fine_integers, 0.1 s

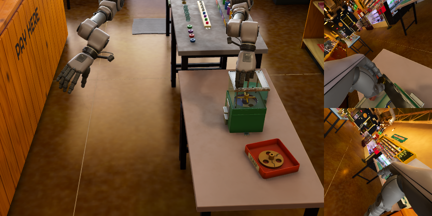R 684 -272 284, 31 -29 -90, 92 -15 37, 96, tips 15 -12 123, 26 105 124, 5 106 125, -16 106 122, -40 102 103. L 469 373 256, 0 1 -100, -100 2 0, 12, tips 16 -33 124, 22 -64 126, 5 -56 123, -12 -42 56, -28 -40 51. Base. Camera 1970 385 1179, -79 -18 -58, -22 98 -1
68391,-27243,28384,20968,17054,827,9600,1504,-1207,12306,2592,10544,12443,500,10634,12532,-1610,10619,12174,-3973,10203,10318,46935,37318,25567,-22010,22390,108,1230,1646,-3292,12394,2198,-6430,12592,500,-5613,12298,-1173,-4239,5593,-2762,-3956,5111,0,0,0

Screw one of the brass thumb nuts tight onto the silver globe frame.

68437,-27461,28468,20954,17043,824,9600,1499,-1201,12307,2592,10539,12445,500,10631,12533,-1610,10615,12175,-3972,10200,10320,47125,36642,25509,-21871,22599,-48,14,1786,-5861,11359,2048,-4471,11939,500,-5263,12146,-1171,-4326,5614,-2737,-3959,5107,2,9,2
